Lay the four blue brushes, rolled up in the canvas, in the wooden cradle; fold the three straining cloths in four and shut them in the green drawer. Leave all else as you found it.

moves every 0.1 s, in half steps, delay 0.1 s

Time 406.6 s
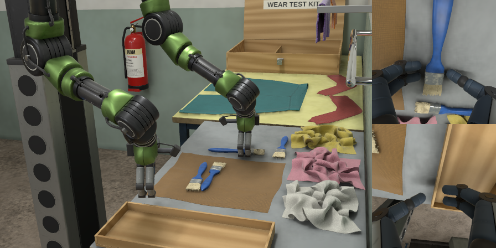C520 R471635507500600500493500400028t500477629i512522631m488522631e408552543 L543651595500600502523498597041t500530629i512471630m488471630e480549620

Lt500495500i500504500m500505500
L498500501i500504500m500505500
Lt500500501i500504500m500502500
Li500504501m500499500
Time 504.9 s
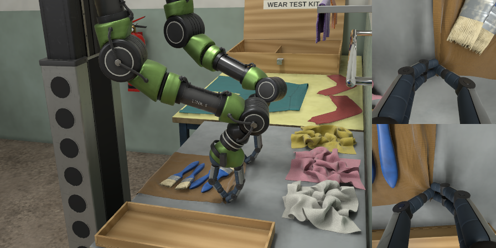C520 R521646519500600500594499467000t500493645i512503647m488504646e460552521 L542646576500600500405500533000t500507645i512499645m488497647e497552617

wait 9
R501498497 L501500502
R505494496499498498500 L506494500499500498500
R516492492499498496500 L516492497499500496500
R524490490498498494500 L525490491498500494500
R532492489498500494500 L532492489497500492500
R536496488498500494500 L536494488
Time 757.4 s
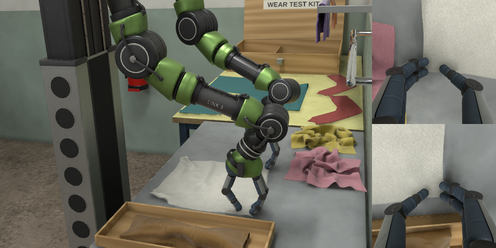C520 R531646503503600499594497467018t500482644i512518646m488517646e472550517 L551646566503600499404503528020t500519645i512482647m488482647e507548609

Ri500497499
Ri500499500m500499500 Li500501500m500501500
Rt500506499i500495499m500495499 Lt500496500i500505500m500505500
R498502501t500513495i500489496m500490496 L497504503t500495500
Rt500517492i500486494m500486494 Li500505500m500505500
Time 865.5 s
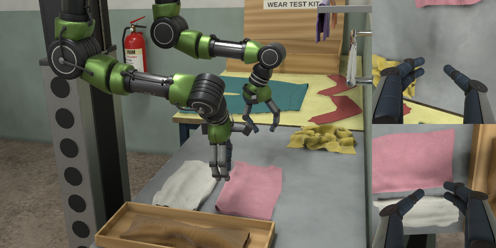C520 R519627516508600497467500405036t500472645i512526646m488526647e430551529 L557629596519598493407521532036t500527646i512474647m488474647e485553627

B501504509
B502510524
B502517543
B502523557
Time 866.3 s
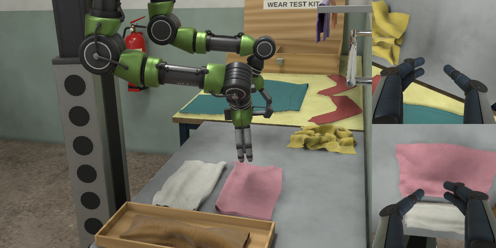C520 R538627547509600499490500401036t500472645i512526646m488526647e445551538 L557629633520598498403521510036t500527646i512474647m488474647e480553644

B502518546
B502511529
hold
hold
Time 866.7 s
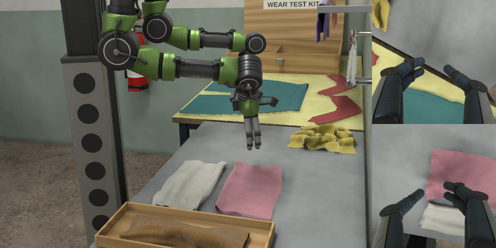C520 R543627565509600500501500400036t500472645i512526646m488526647e455551545 L552629652521598500402521498036t500527646i512474647m488474647e474553656

hold
hold
hold
hold
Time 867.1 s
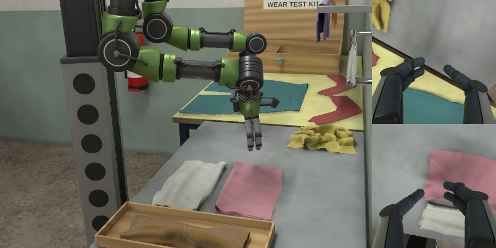C520 R544628563509600501501500400036t500472645i512526646m488526647e455551545 L553629651521598500402521499036t500527646i512474647m488474647e474553656

R512498518500504500500m500499499
R528500534500508502500t500503500i500497500m500496499
R550502554500516504500t500502500i500498500m500499500
R565502570500520506500t500503500i500497500m500497500
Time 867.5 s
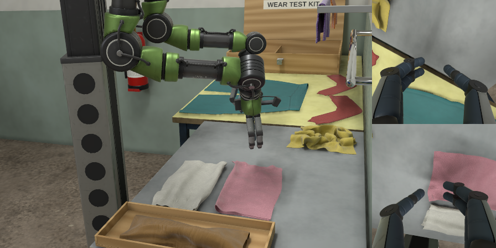C520 R546627566508600500499500400034t500474645i512525646m488524646e456551545 L552629651521598500402521499036t500527646i512474647m488474647e474553656

R575502583502524506500t500500501i500500501m500501500
R581502591502524506500i500501500
R581502593502524506500t500499500i500501500m500501500
R581502593502524506500
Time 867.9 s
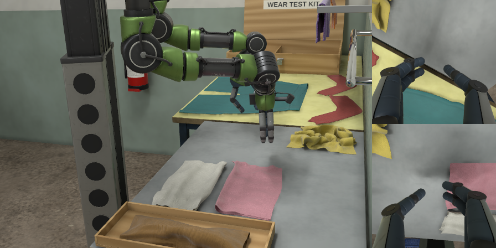C520 R558628579504600499486500401033t500474646i512524647m488524646e469553544 L553629651521598500402521499036t500527646i512474647m488474647e474553656

R581506591502526506500
R581512589502526506500
R579522587502524504500
R577532583502522502500
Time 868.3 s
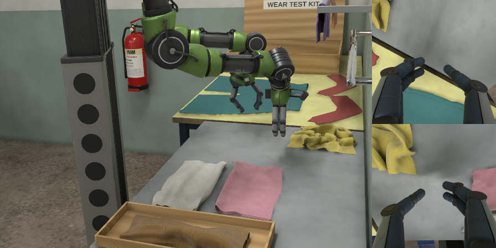C520 R571630593500600499473499404033t500474645i512525647m488524646e485552549 L553629651521598500402521499036t500527646i512474647m488474647e474553656

R569538574502520500500
R562540564502518498500
R548534550500514498500
R536526536500510498500
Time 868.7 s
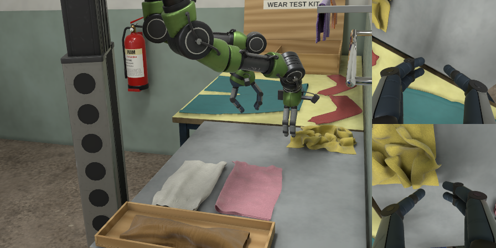C520 R582636605499600500462500407033t500474645i512525647m488524646e500549556 L553629651521598500402521499036t500527646i512474647m488474647e474553656

R520514520
R508506510
hold
hold
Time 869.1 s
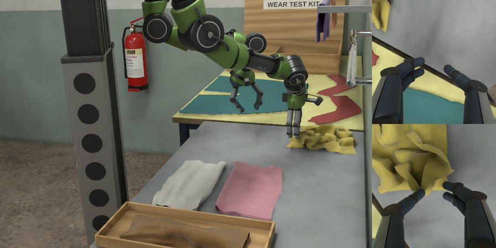C520 R586639609500600500459500409033t500474645i512525647m488524646e508545561 L553629651521598500402521499036t500527646i512474647m488474647e474553656

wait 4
R498498498
hold
hold
R500504498
R502510496
R504518496
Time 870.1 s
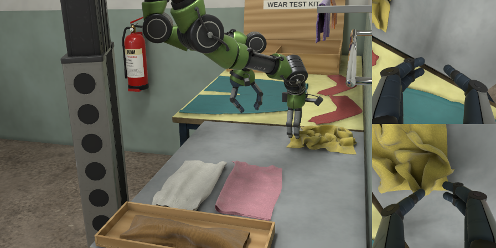C520 R586639609500600500459500409033t500474645i512525647m488524646e508545561 L553629651521598500402521499036t500527646i512474647m488474647e474553656

R504524496502500500500
R502526498
R502524498
R500520498
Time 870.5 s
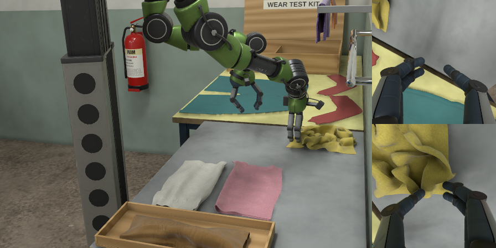C520 R587642608500600500459500409033t500474645i512525647m488524646e511544562 L553629651521598500402521499036t500527646i512474647m488474647e474553656

R498516498
hold
hold
hold
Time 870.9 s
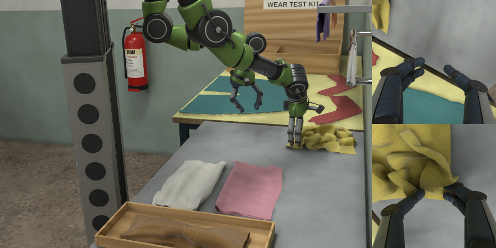C520 R587645608500600501459500409033t500474645i512525647m488524646e513543563 L553629651521598500402521499036t500527646i512474647m488474647e474553656

R498498500
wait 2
R498500500
R498504500
R498506500
R498508500
R498508498
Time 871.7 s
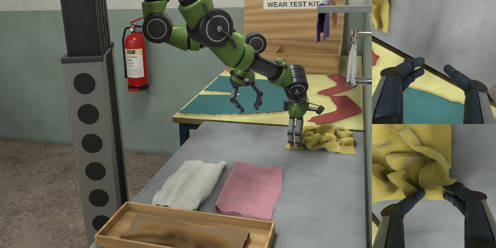C520 R587646609500600501459501409033t500474645i512525647m488524646e514542563 L553629651521598500402521499036t500527646i512474647m488474647e474553656

hold
R496506498
hold
Rt500500501m500500501
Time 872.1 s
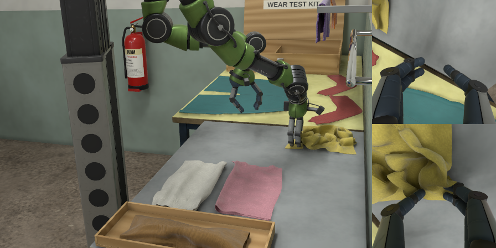C520 R587646609500600501459500409033t500475645i512525646m488524646e515542564 L552629651521598500402521499036t500527646i512474647m488474647e474553656

hold
Ri500500501
hold
Rt500504500i500496500m500496500
R496504498t500505500i500495500m500495500
Rt500505500i500495500m500495500
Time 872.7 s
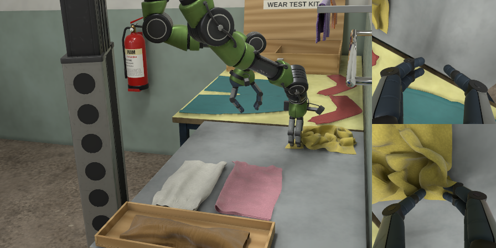C520 R587646609500600501459501409029t500477646i512523646m488523647e515542563 L552629651521598500402521499036t500527646i512474647m488474647e474553656

Rt500505500i500496500m500495500
R494504496500500498500t500505500i500496500m500495500
Rt500505500i500496500m500495500
Rt500505500i500496500m500496500
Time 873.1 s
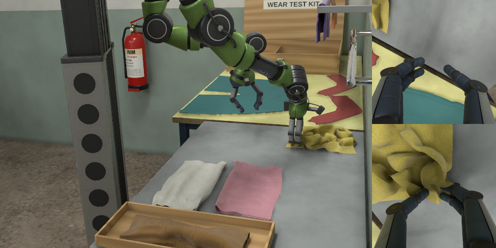C520 R587646609500600501459501409018t500483645i512518646m488517646e515542563 L553629651521598500402521499036t500527646i512474647m488474647e474553656

R496504498500500500500t500505500i500496500m500496500
Rt500505500i500496500m500496500
Rt500505500i500496500m500496500
Rt500500499i500495500m500495500
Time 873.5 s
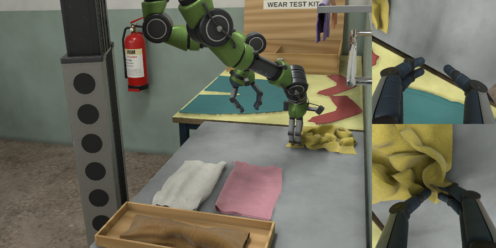C520 R587646609501600501459501409011t500486646i512516647m488514647e514542563 L552629651521598500402521499036t500527646i512474647m488474647e474553656

Ri500495500m500495500
Ri500497500m500495500
R496504498i500501500m500495500
Rt500499500m500495500
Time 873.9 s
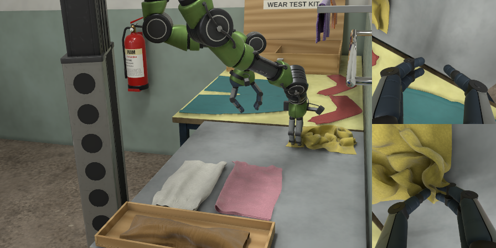C520 R587646609501600501459501409008t500485645i512512647m488509647e514542563 L552629651521598500402521499036t500527646i512474647m488474647e474553656

Rm500495500
Ri500501500m500495500
Rm500495500
Rm500499500
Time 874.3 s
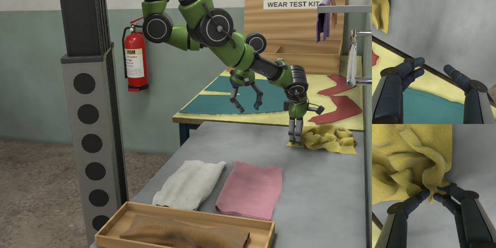C520 R587646609501600501459501409008t500484645i512513646m488504647e514542563 L553629651521598500402521499036t500527646i512474647m488474647e474553656

Rt500508497i500494498m500495497
Rt500517493i500488496m500489494
R496502498t500521490i500484494m500485492
hold
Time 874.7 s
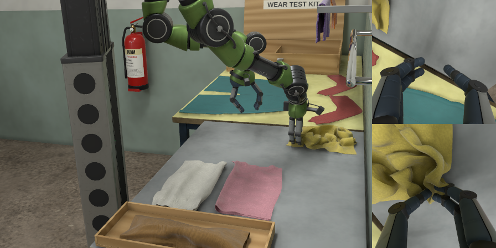C520 R587646609501600501459501409000t500488644i512507644m488502645e514542563 L553629651521598500402521499036t500527646i512474647m488474647e474553656

Rm500485493
Rt500516492m500485493
hold
R494492498
R492478496
R480462494
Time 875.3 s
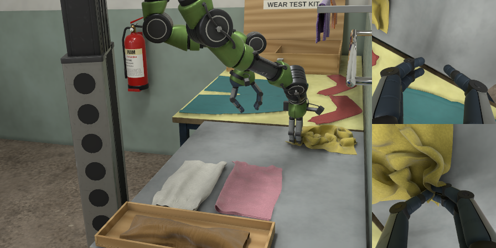C520 R587646609501600501459501409000t500491643i512503643m488502645e514542563 L553629651521598500402521499036t500527646i512474647m488474647e474553656

R466446490t500516492i500492496m500485492
R446442486500498500500
R432448482500496500500
R420458477
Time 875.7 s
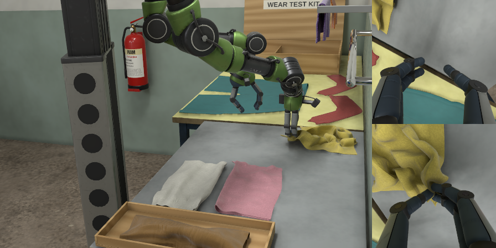C520 R582638607501600501460501409000t500491643i512503643m488502645e504547559 L553629651521598500402521499036t500527646i512474647m488474647e474553656

R416466477498494500500
R414472475
R414474477498494502500
R414474475500494502500
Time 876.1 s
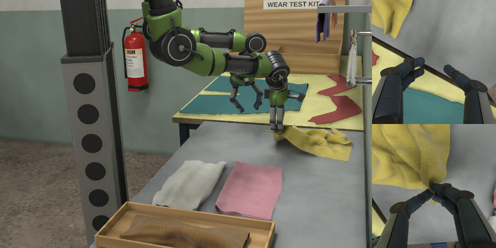C520 R569633604501600500462501408000t500491643i512503643m488502645e489552552 L552629651521598500402521499036t500527646i512474647m488474647e474553656

R414474477500494502500
R416474477500494500500
R422476479
R434480482500496500500
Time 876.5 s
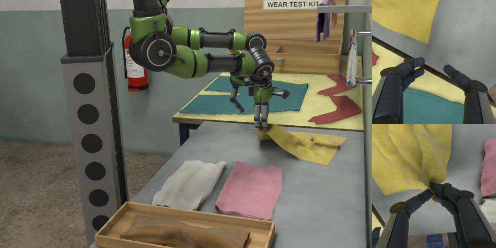C520 R556629600500600500465500406000t500491643i512503643m488502645e476553546 L553629651521598500402521499036t500527646i512474647m488474647e474553656

R448484486
R464490492
R480494496498498502500
hold
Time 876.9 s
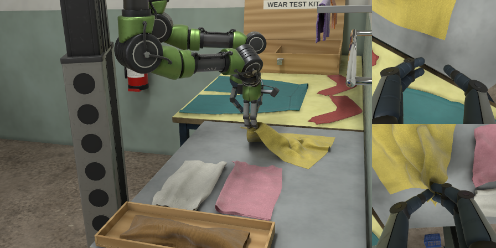C520 R548627598500600500466501406000t500491643i512503643m488502645e467553542 L552629651521598500402521499036t500527646i512474647m488474647e474553656

hold
hold
R496500498 L498500496500492502500t500502500i500498500m500498500
R496502496 L500500490498484504500
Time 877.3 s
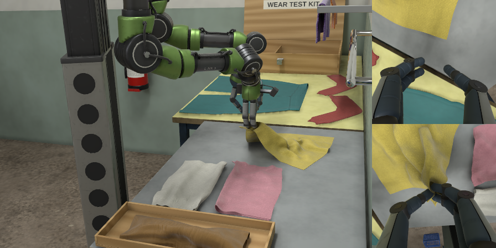C520 R547626598500600500467499406000t500491643i512503643m488502645e467553542 L553629651521598500402521499036t500528646i512474647m488474647e474553656

R496504492 L502500484496472506500
R496506492 L504500480496462508500
R496506490 L504500478496456510500
R494506490 L504500476496454510500
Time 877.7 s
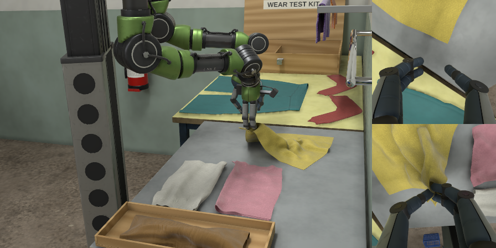C520 R547627597500600500467500406000t500491643i512503643m488502645e467553541 L553629649517598501403517483040t500529646i512472647m488472647e476553656

R494506490 L502502476494454510500
R494506490 L504500476494452510500
R494506490 L504502476494452510500
R496504490 L504502476496452510500
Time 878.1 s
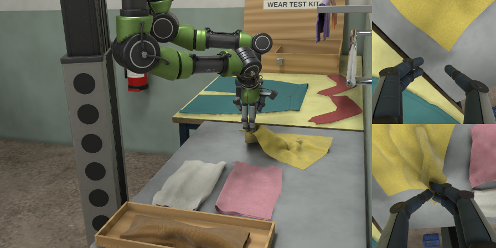C520 R546628595500600500467499406000t500491643i512503643m488502645e466553541 L554629645511599502410511459040t500529646i512472647m488472647e479553655

R496504490 L502502476496454510500
R496504490 L502504476494454510500
R494506488 L502504478494454510500
R494506488 L502506478494452510500
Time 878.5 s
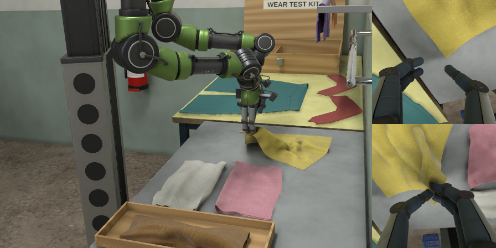C520 R546629594500600500467499406000t500491643i512503643m488502645e465553541 L554630641505600502423505437040t500529646i512472647m488472647e481553655

R494504488 L502510474496452508500
R494504490 L502514470496452504500
R494504490 L500516466498452502500
R494504490 L498520464498452500500
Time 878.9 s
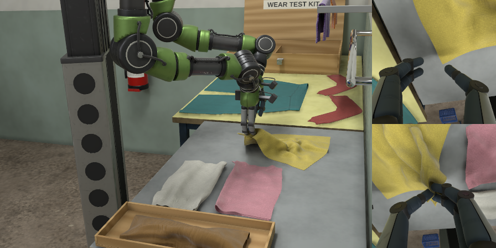C520 R545630592500600500467500406000t500491643i512503643m488502645e464552541 L555632637500600500442500419040t500529646i512472647m488472647e482553655

R494504488 L498522464498452500500
R494504488 L498524464498452500500
R494504490 L500524466498456500500
R496504492 L498522470500460500500
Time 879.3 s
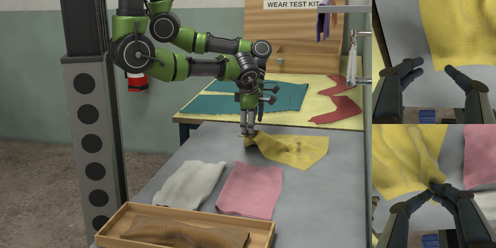C520 R545631590500600500467499406000t500491643i512503643m488502645e463552540 L555635632499600500465500406040t500529646i512472647m488472647e480553655

R496502494 L498518476500468498500
L498514482500476498500
R498500496
R498500498
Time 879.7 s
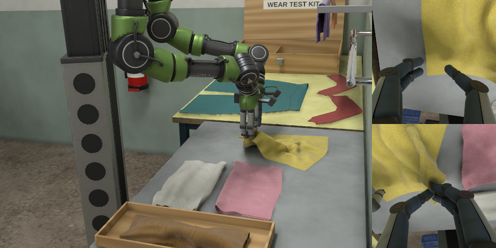C520 R544631589500600500467499406000t500491643i512503643m488502645e462552540 L555638628500600500482500402040t500529646i512472647m488472647e478553655

hold
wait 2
L494502498500498500500
L490504494500496500500
L484508490500494500500
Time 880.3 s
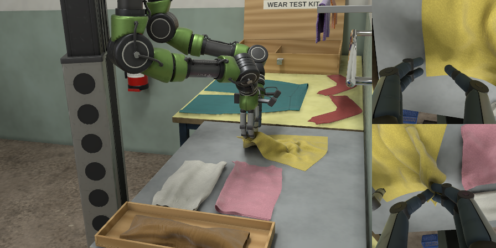C520 R544631589500600500467499406000t500491643i512503643m488502645e462552540 L555639627500600500484500401040t500529646i512472647m488472647e478553655

L480510488500494500500
L478512486500494500500
L476514486500494500500
L476514486500492500500
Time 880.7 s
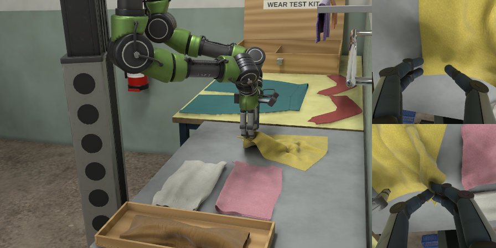C520 R544631589500600500467499406000t500491643i512503643m488502645e462552540 L553640626500600500487500401040t500529646i512472647m488472647e476553655

L478516486
L484516490500494500500
L488518492
L494516496
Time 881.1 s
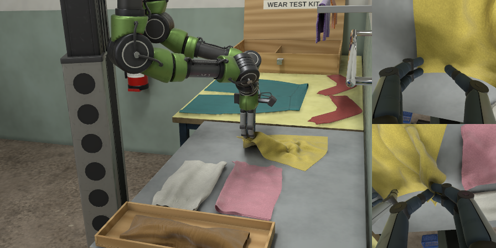C520 R544631589500600500467499406000t500491643i512503643m488502645e462552540 L550643624500600500490500400040t500529646i512472647m488472647e474553656

L496512498
L498508500
hold
hold
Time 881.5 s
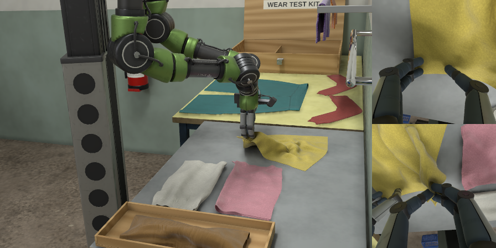C520 R545631589500600500467499406000t500491643i512503643m488502645e462552540 L549645623500600500491500400040t500529646i512472647m488472647e474553655

hold
hold
L498502500
L498504500
L498508500
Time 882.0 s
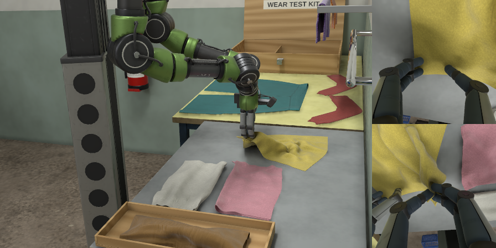C520 R544631589500600500467499406000t500491643i512503643m488502645e462552540 L549646623500600500491500400040t500529646i512472647m488472647e474553655

L498508500
L498508500
L498508500
hold
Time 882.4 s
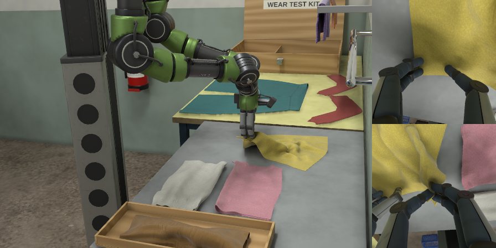C520 R544631589500600500467499406000t500491643i512503643m488502645e462552540 L549646623500600500492500400040t500529646i512472646m488472646e474553655

hold
Lt500495499i500504500m500503500
L498506500t500495500m500504500
Lt500495500i500504500
L496504500t500496500i500504500m500504500
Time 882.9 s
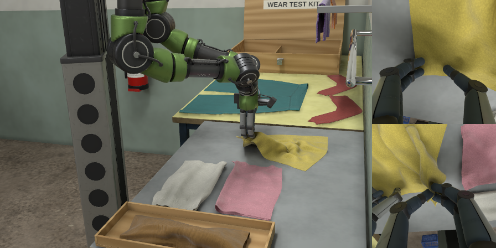C520 R544631589500600500467499406000t500491643i512503643m488502645e462552540 L549646623500600500492500400034t500526645i512475646m488475646e475553655

L496504500t500495500i500504501m500504501
L496504500500500500500t500495500i500504501
Lt500495500i500504500m500504500
L496506500t500495500i500505500m500504500
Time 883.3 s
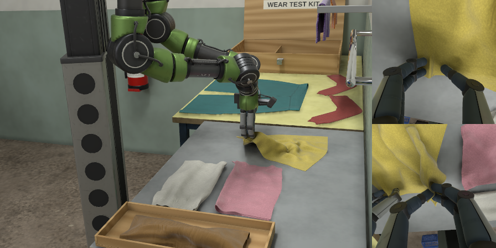C520 R544631589500600500467499406000t500491643i512503643m488502645e462552540 L549646623500600500492500400025t500521645i512479646m488479646e475553655

Lt500495500i500505500m500504500
Lt500495500m500504500
Lt500495500i500504501m500504501
Lt500495500i500504501m500504501
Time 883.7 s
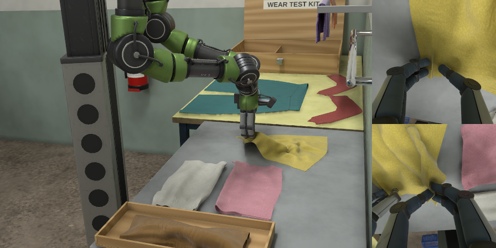C520 R544631589500600500467500406000t500491643i512503643m488502645e462552540 L549646623500600500492500400015t500516646i512484646m488484646e475553655

Lt500495500i500504501m500504501
Lt500495500i500505500m500504500
Lt500494500i500505500m500505500
Lt500494500i500505500m500505500
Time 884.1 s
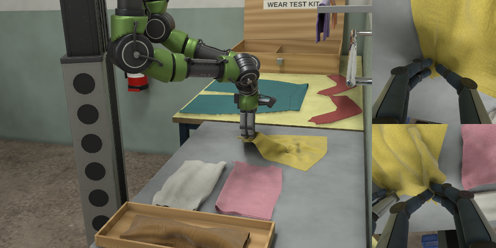C520 R544631589500600500467499406000t500491643i512503643m488502645e462552540 L549646623500600500492500400005t500511646i512490647m488489646e474553655

Lt500494499i500505500
L496506502t500498499i500506500m500506500
L496506502i500502500m500504500
Lt500489495i500508497m500507497
Lt500479490i500513493m500513493
